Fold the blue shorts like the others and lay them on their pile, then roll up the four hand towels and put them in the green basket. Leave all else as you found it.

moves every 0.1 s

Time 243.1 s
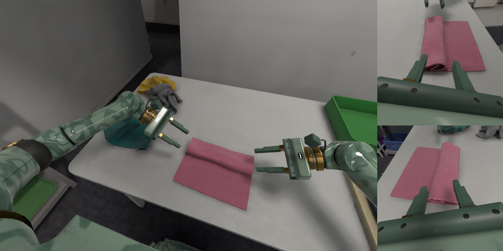C550 R558610303414546521513481597050e619586220 L500611321582545466454519413051e402584289 E518550

R498507499490510509500 L499507499487489499500
R499507499490510508500 L500507499488490499500
R499506499492508506500 L500506500490492499500
R499504499495506504500 L500504500493494499500
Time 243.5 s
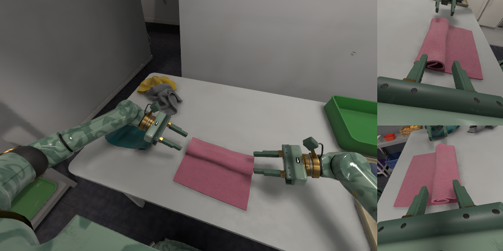C550 R558613302412539527528497596050e618589216 L500614321587538470467503406051e401586286 E518550

R499502499497503502500
R500500499499501501500 L500500499499499500500
R500500500
hold
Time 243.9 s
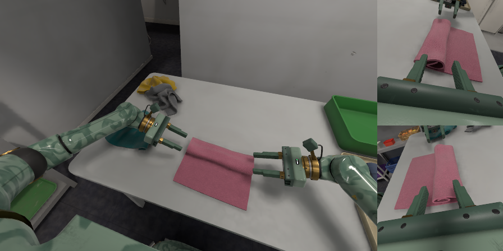C550 R558613302412538529531500595050e617589215 L500615321588537472470500405051e400586285 E518550

R499500500500500500503 L501500499500500500503
R496500499 L506500499
R493501497500500500503 L512501498500501499503
R490504496 L516505497
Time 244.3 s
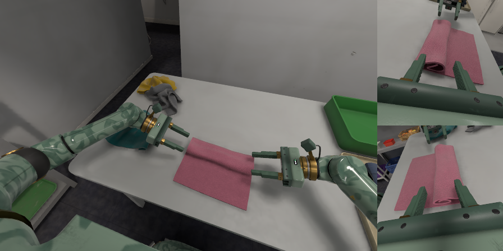C550 R556614302412538529531500595056e617590215 L502615321589537471469500405057e402587286 E518550

R488508497501500501500 L518509496
R489512499 L515512497
R492516500 L511515497
R495515501 L506516497500500499500
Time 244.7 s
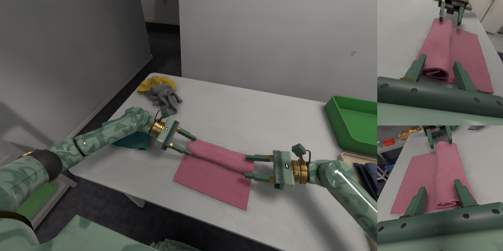C550 R552619302411537529531500595056e614593214 L509620320588536471469500405057e407591286 E518550

R497512500500500501500 L503513498
R498506500 L501507499
R499502500
hold
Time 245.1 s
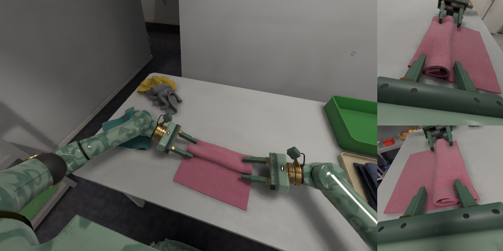C550 R551622302411536529531500595056e612594215 L510624319589535471469500405057e409593286 E518550

hold
R500501500500500499493 L499500500500500500493
R500501500500500499485 L499500500500500500485
R500501499500500500500
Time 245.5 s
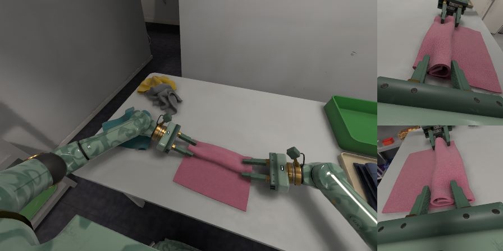C550 R551622302411536529531499595041e612594215 L509624319589535471469500405042e409593285 E518550

R500501499500500500492 L500499499500500500492
hold
L500500500
R500501500499500500492 L500500500500500500492
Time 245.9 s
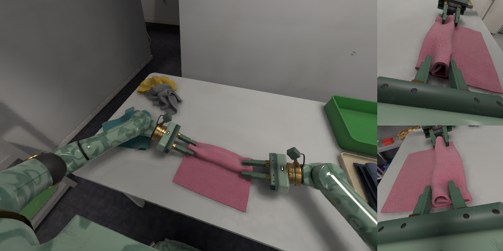C550 R551623302411536529531499595026e612594215 L509624319589535471469500405026e409593285 E518550

hold
hold
R500501499500500500492 L500500500500500501492
hold
